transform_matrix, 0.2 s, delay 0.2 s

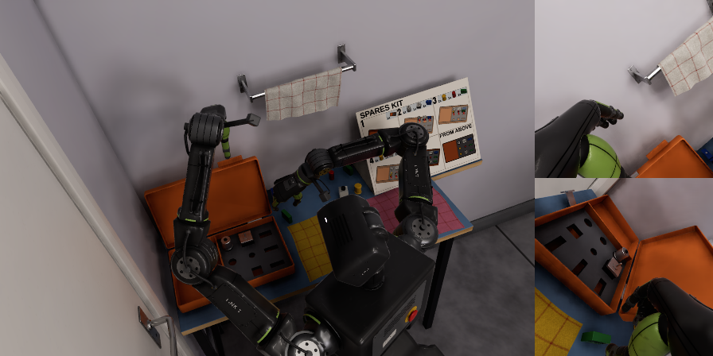R 447 -117 99, 28 -7 -96, 44 90 6, 31, tips 15 15 124, 15 79 125, 6 44 74, -10 40 66, -21 39 60. L 481 15 470, 28 -20 -94, -77 54 -34, 96, tips 15 12 123, 21 -106 124, 4 -106 125, -13 -107 122, -28 -104 102. Base. Camera -311 444 1152, 60 -40 -69, -67 -73 -15
right matrix: -0.854 0.440 0.277 0.447 0.440 0.896 -0.067 -0.117 -0.277 0.064 -0.959 0.099; gripper: 0.031; thumb: 0.015 0.015 0.124; index: 0.015 0.079 0.125; middle: 0.006 0.044 0.074; ring: -0.010 0.040 0.066; little: -0.021 0.039 0.060
left matrix: -0.570 -0.773 0.277 0.481 -0.821 0.536 -0.196 0.015 0.003 -0.339 -0.941 0.470; gripper: 0.096; thumb: 0.015 0.012 0.123; index: 0.021 -0.106 0.124; middle: 0.004 -0.106 0.125; ring: -0.013 -0.107 0.122; little: -0.028 -0.104 0.102
base: 0.000 0.000 0.000

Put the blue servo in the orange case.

right matrix: -0.839 0.435 0.327 0.502 0.439 0.896 -0.067 -0.171 -0.322 0.088 -0.943 0.092; index: 0.015 0.080 0.125; ring: -0.010 0.040 0.065
left matrix: -0.570 -0.774 0.277 0.481 -0.822 0.536 -0.195 0.014 0.002 -0.338 -0.941 0.470
